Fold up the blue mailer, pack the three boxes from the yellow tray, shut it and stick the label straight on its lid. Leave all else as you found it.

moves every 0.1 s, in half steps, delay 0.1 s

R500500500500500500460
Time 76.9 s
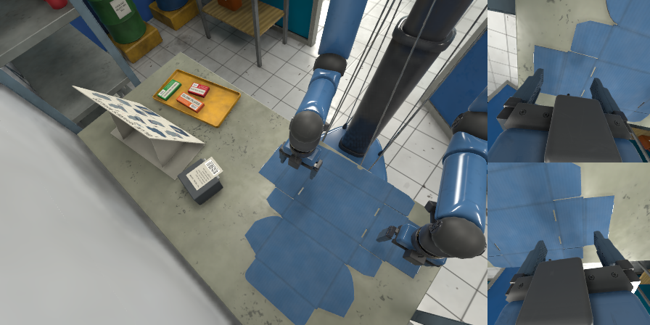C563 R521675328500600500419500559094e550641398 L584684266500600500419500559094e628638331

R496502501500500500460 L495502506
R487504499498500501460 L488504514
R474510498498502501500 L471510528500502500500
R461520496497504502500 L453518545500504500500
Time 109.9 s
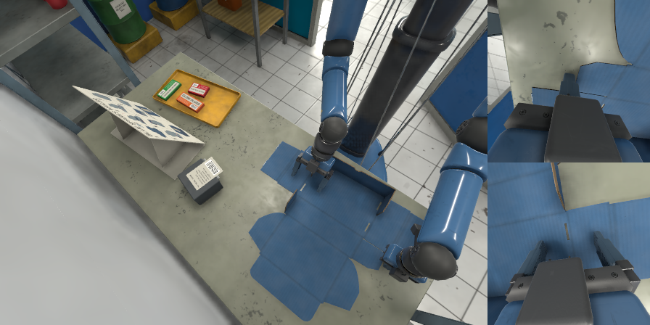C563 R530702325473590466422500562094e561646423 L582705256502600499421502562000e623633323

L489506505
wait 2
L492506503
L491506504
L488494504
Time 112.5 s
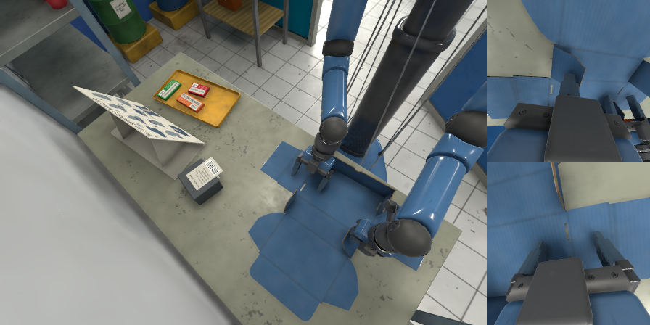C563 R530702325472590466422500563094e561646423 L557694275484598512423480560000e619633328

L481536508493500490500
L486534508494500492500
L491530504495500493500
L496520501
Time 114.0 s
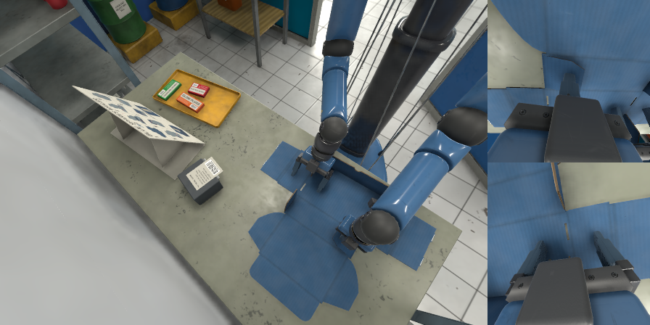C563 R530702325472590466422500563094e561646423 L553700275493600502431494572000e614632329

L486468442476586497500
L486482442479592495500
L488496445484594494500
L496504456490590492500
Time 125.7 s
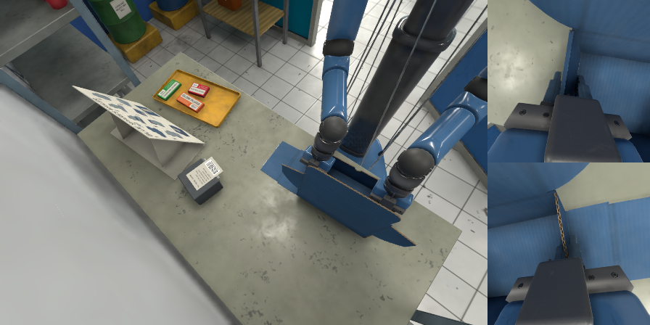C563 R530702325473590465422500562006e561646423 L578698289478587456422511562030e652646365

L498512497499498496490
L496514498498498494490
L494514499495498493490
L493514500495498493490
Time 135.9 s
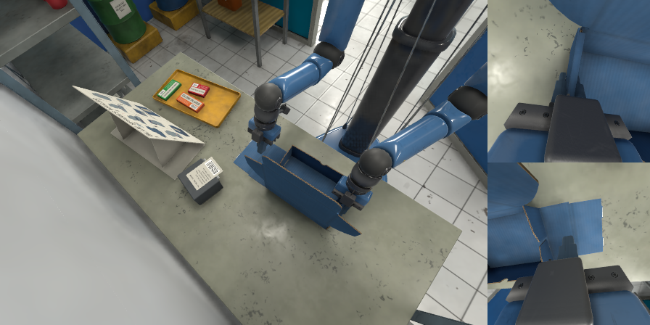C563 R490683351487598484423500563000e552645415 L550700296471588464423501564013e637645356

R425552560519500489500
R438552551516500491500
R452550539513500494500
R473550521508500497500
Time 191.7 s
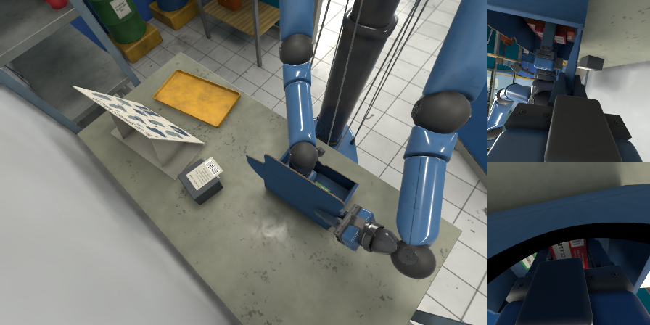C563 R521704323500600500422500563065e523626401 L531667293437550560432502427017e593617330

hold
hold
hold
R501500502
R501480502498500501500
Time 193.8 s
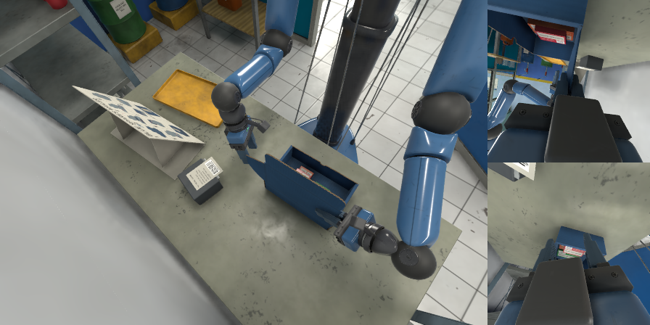C563 R481671339519595474534519592056e510634423 L531667292437550560432502427009e593617330

R435474470498564460500
R440478467495558462500
R460488457489538466500
R485496447482518474500
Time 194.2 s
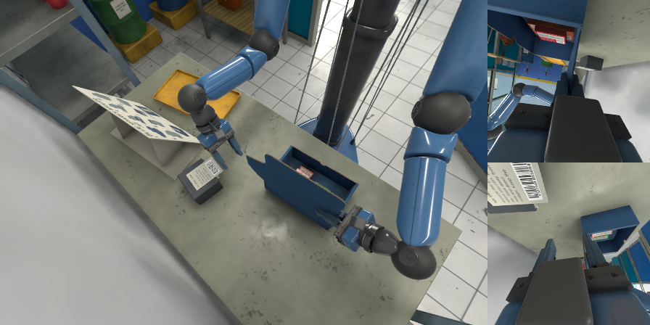C563 R467666332533585460574503567056e499630417 L531667292437550560432502427009e593617330

R512504448483508483500
R533508453489502491500
R538508464
R533506477
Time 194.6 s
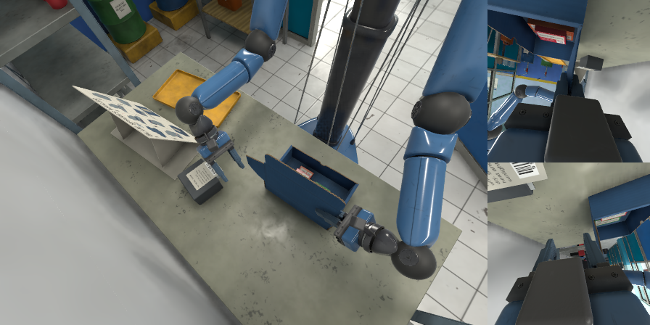C563 R471667321540576450578501563056e497628414 L531667292437550560432502427009e593617330

R526504499497498500500
R523502518495496496500
R529502534491490491500
R538502540488484489500
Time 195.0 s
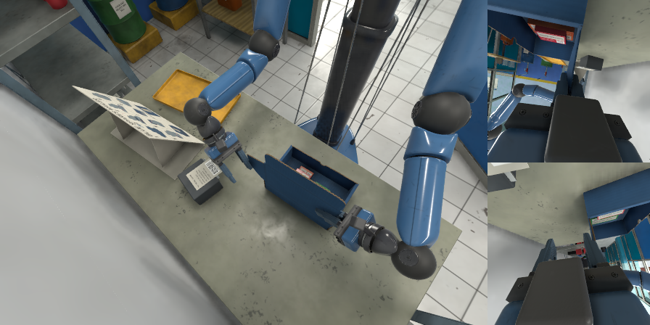C563 R477668322543574448576501565056e499629415 L531667292437550560432502427009e593617330

R547502533484478484500
R557502519482476481500
R560500502481482479500
R560500487483488480500
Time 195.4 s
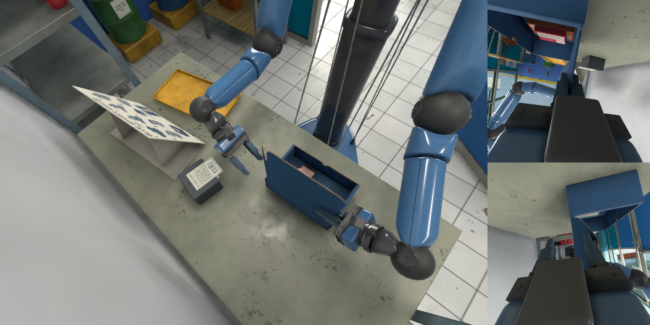C563 R487668328559561447565502576055e502632421 L531667293439550561430502428009e593616329

R555500474487494485500
R547500462491498491500
R538500454497498495500
R532498451499496498500
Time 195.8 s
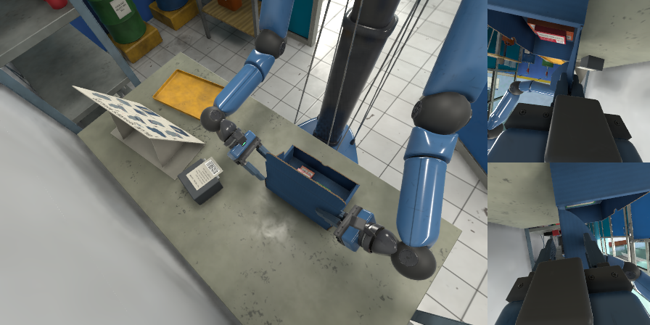C563 R499668322567550446562502578056e505632420 L531667292438550560431502427009e593616330

R524500461500492500500
R520500476500492500460 L498502501
R512500489500496500460
R505500497500498500460
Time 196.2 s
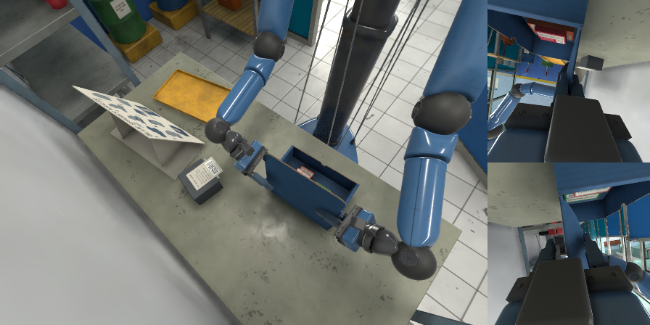C563 R504668315570550449558502582056e503629413 L531667292438550560432502427009e593617330

hold
R499500498500500500460
R497500500500502500461
hold
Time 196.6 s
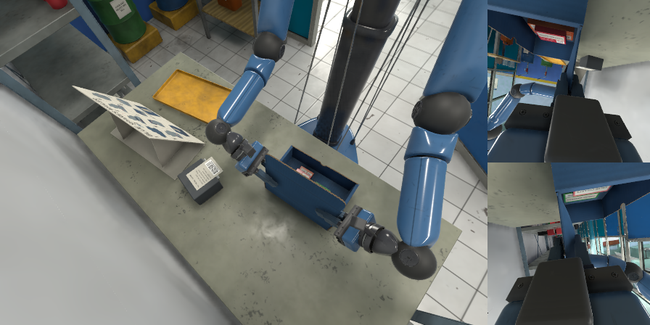C563 R504668315571550450557502582018e503629412 L531667292437550560432502427009e593617330

hold
hold
hold
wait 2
R501500504495500506500 L501504502496498505500
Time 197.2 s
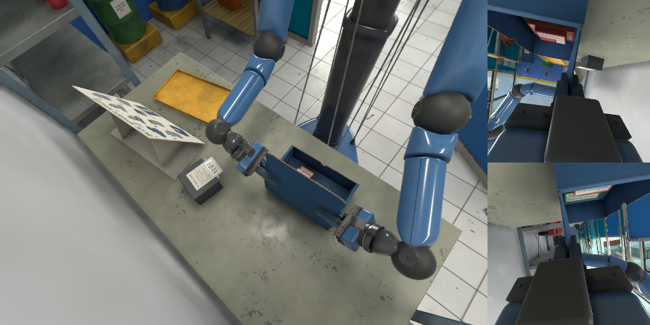C563 R504668314570550449558501582009e503629412 L531667292438550560432502427009e593617330

R506502508486500512500 L506504505490498510500
R511502516475500520500 L512506511479498519500
R515506521468500527500 L516508516470498526500
R519508523465500530500 L520510518465498530500
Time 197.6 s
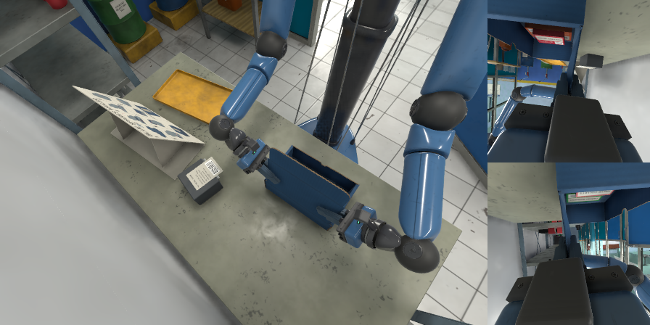C563 R505668316566550444557514581009e506632417 L532668294434551555432489428009e596622336

R518512522462500529500 L518512519464498533500
R515514521462500529500 L517516517464498533500
R514516520462500529500 L516518516464500533500
R513518518462500529500 L516520516463500531500
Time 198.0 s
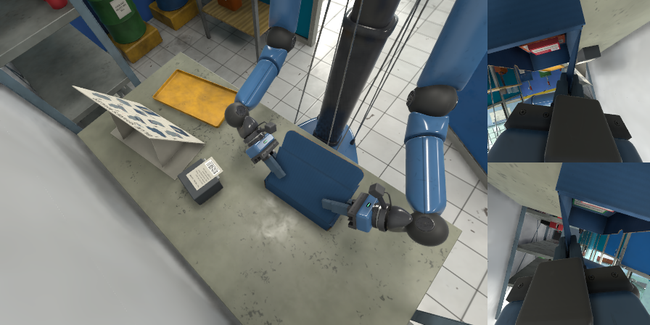C563 R509670320555547431550548572009e515636431 L536670298422547541439454436009e603631351

R513520518464498528500 L515520514463500531500
R511522516465500527500 L514522512465500530500
R509520516468500525500 L511522512468500527500
R505516511478500518500 L509516509478500521500
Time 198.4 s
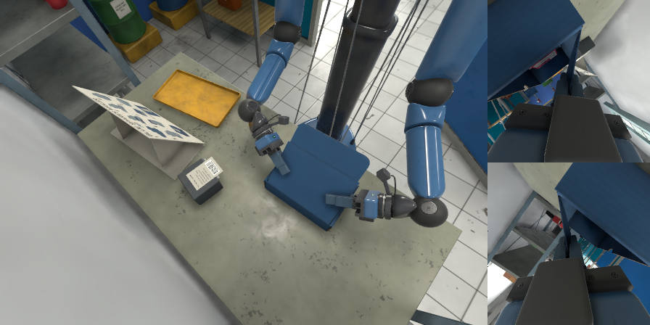C563 R512674324545537419536576554009e521638442 L539674302412538528453425454009e607635361

R502508506488500511500 L505510504486500512511
R501504504
hold
R498500501500500500500
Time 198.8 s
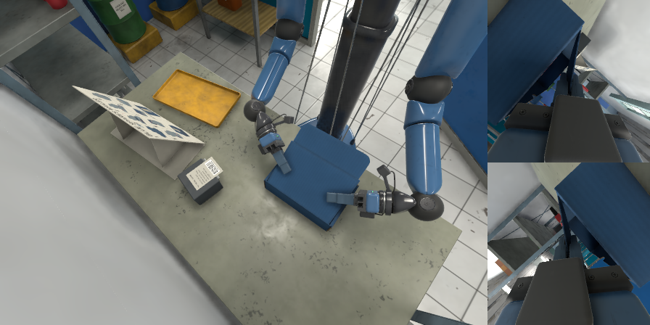C563 R513677325542531415528585545009e522638445 L540676303408532524461415464009e608636364

hold
hold
L502496499
L513494498
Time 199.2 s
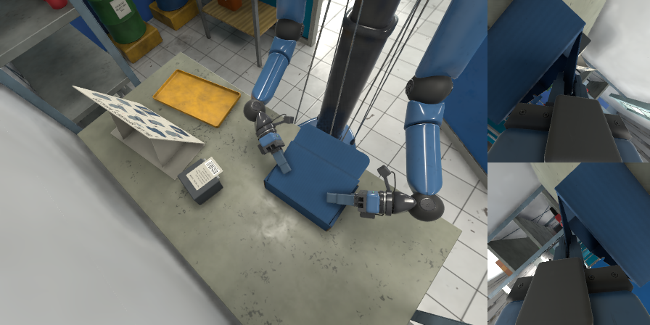C563 R513676325542532415528585545009e522638445 L540677303408532524461416463021e608636364

L527490493
L547484487
L562478484
L566476483
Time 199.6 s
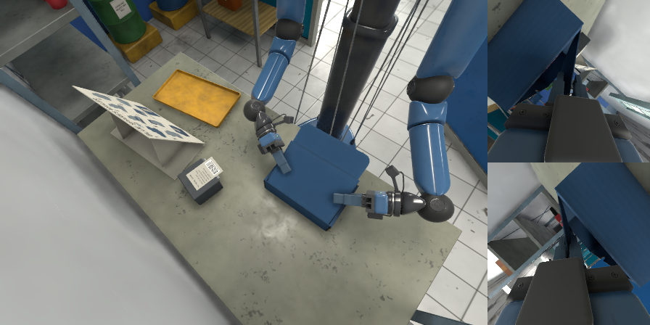C563 R513676325542532415528585545009e522638445 L546675301408532524461416463020e610636364

L561474486501500502479
L544470496
L525460507500500500500
L511446522494502499500
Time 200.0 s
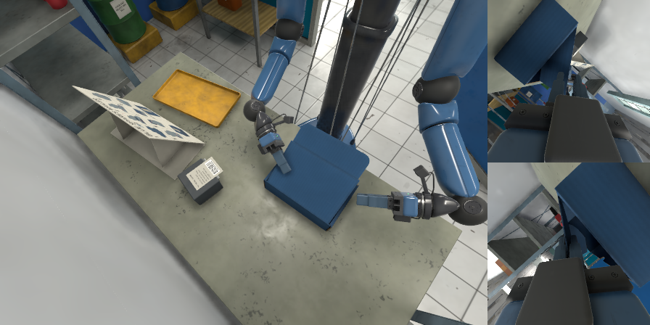C563 R513676325542532415528585545009e522638445 L559669299408531524462415463020e612636363

L503438535486504498500
L486450549467510494500
L468464559447516494500
L458474566435518492500
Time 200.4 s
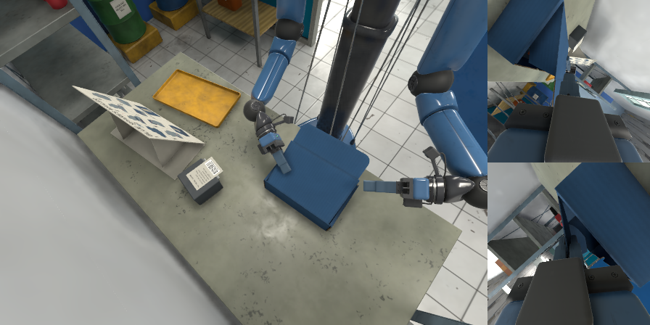C563 R513676325542532415528585545009e522638445 L560657306410537523458412476000e612637373

L455476568430520491500
L455478568427520490500
L457478567429520489500
L461480559438518492500
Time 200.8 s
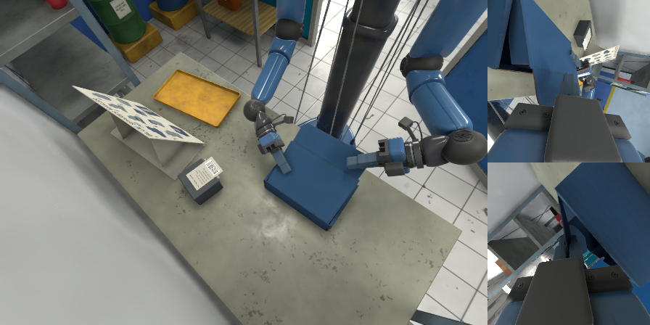C563 R513676325542531415528585545009e522638445 L550652321416553511452418529000e613638391

L469484546451514493500
L481490528468508496500
L490494514484504499500
L496498505496502501500
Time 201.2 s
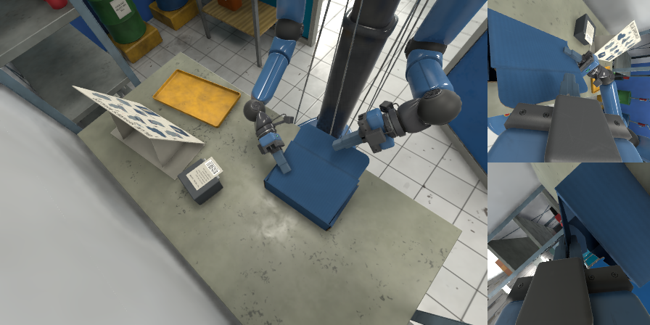C563 R513676325542531415528585545009e522638445 L543648331420560498452439562000e619636403

hold
L500500500
hold
L501502502
L505512507
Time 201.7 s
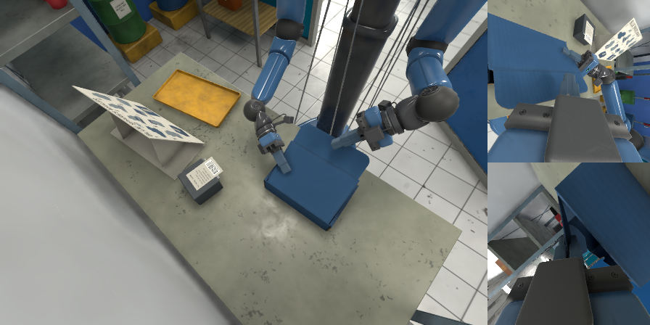C563 R513676325542532415528585545009e522638445 L543648332420560497453440564000e620636404

L509526513
L515538518493496500500
L518546522487494502500
L514548520484492502500
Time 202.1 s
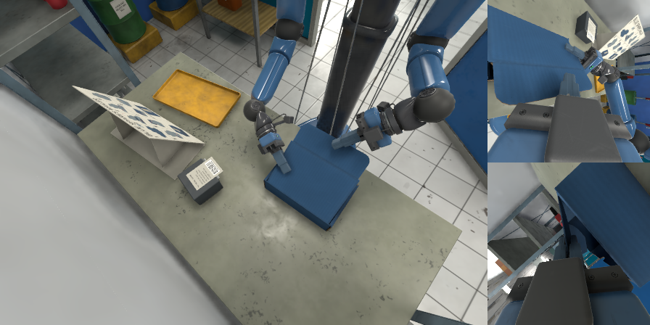C563 R513676325542532415528585545009e522638445 L545653334420560495452441565000e622635409

L509552513482490503500
L502554503482492503500
L494552492484492502500
L485546479484492502500
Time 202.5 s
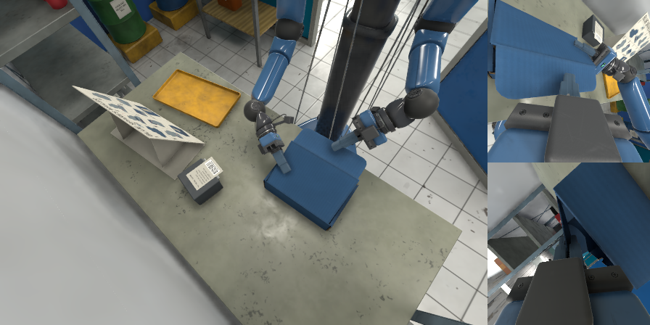C563 R513677325542531414527586544009e523638445 L547664337419556482449449569000e628630420

L478540472486492500500
L475528468490494500500
L478516472494496499500
L485510482497498500500
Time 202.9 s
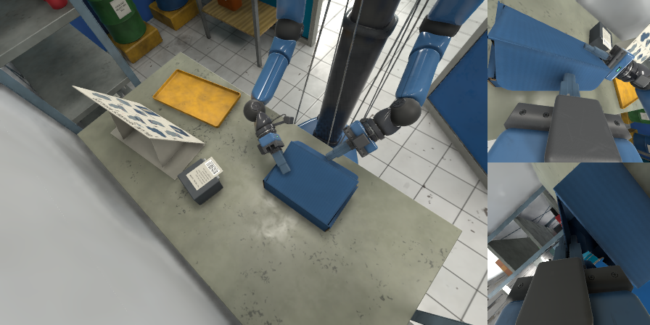C563 R512677325541531414528585544009e522638445 L543672332420553472446455571000e631631417

hold
hold
hold
R506504505495494503500 L498504497
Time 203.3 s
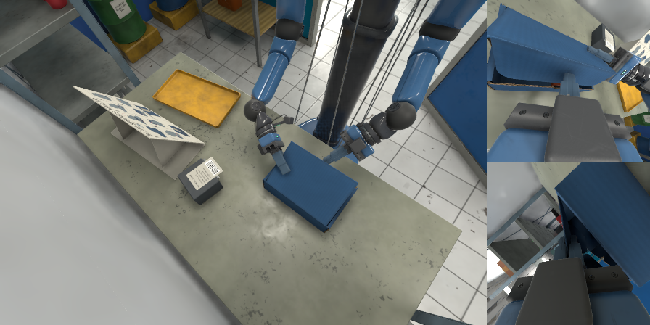C563 R512676325540532414529585545009e523638445 L541673330420553471445457571000e630632415

R507506507492494506500 L500512500
R509510509485496510500 L501522502
R509514509483496514500 L502528503
R509512509486494512500 L501522502
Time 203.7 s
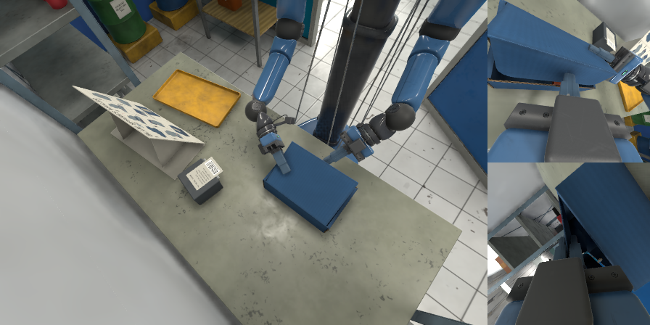C563 R513677325539528412525589539009e523638446 L542676331420553471445456571000e630631415

R506508508490494507500 L501512502
R505508507492496506500 L507500510
R505508507493496505500 L513490518
L513480518
